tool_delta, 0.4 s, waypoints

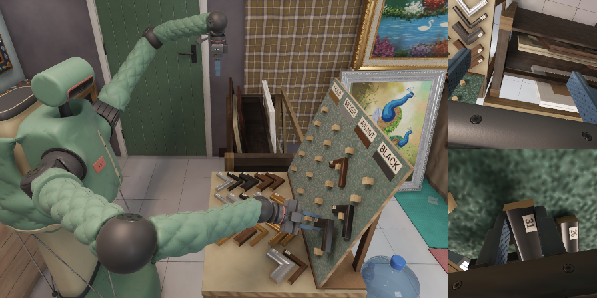R 309 770 744, 96 29 -2, 22 -68 70, 30. L -30 449 1393, 0 100 0, 2 0 100, 110. Base. Camera 1689, 0 54 84, 100 1 0

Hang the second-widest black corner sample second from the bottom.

R503498530500500500470 L500500500 B500499500
